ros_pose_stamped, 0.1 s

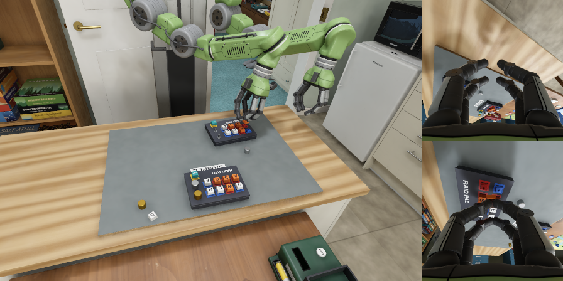R 456 166 91, 12 -29 -95, 93 37 0, 0, tips 19 -8 146, 18 8 147, -18 5 145, -18 -5 145. L 469 388 111, 13 -20 -97, 84 54 0, 14, tips 18 15 147, 18 -15 147, -18 -15 147, -18 15 147. Base. Camera 1118 -107 546, -76 18 -63, 20 98 4
right_pose: {position: {x: 0.4563, y: 0.1657, z: 0.0910}, orientation: {x: 0.555, y: 0.817, z: -0.086, w: 0.131}}
right_gripper: {position: 0.0004}
right_thumb: {thumb_x: 0.0186, thumb_y: -0.0085, thumb_z: 0.1463}
right_index: {index_x: 0.0184, index_y: 0.0079, index_z: 0.1467}
right_middle: {middle_x: -0.0184, middle_y: 0.0054, middle_z: 0.1451}
right_ring: {ring_x: -0.0184, ring_y: -0.0051, ring_z: 0.1454}
left_pose: {position: {x: 0.4692, y: 0.3879, z: 0.1108}, orientation: {x: 0.477, y: 0.870, z: -0.059, w: 0.105}}
left_gripper: {position: 0.0143}
left_thumb: {thumb_x: 0.0180, thumb_y: 0.0150, thumb_z: 0.1465}
left_index: {index_x: 0.0184, index_y: -0.0153, index_z: 0.1467}
left_middle: {middle_x: -0.0184, middle_y: -0.0149, middle_z: 0.1468}
left_ring: {ring_x: -0.0184, ring_y: 0.0150, ring_z: 0.1466}
base: {forward: 0.0000, left: 0.0000, turn_left: 0.000}

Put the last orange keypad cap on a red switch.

right_pose: {position: {x: 0.4408, y: 0.1668, z: 0.0890}, orientation: {x: 0.620, y: 0.769, z: -0.100, w: 0.120}}
right_gripper: {position: 0.0000}
right_thumb: {thumb_x: 0.0187, thumb_y: 0.0074, thumb_z: 0.1383}
right_index: {index_x: 0.0184, index_y: -0.0151, index_z: 0.1337}
right_middle: {middle_x: -0.0184, middle_y: -0.0143, middle_z: 0.1344}
right_ring: {ring_x: -0.0184, ring_y: 0.0148, ring_z: 0.1345}
left_pose: {position: {x: 0.4689, y: 0.3878, z: 0.1109}, orientation: {x: 0.477, y: 0.870, z: -0.059, w: 0.105}}
left_gripper: {position: 0.0145}
left_thumb: {thumb_x: 0.0180, thumb_y: 0.0157, thumb_z: 0.1463}
left_index: {index_x: 0.0184, index_y: -0.0156, index_z: 0.1468}
left_middle: {middle_x: -0.0184, middle_y: -0.0148, middle_z: 0.1471}
left_ring: {ring_x: -0.0184, ring_y: 0.0151, ring_z: 0.1471}
base: {forward: 0.0001, left: 0.0001, turn_left: 0.000}
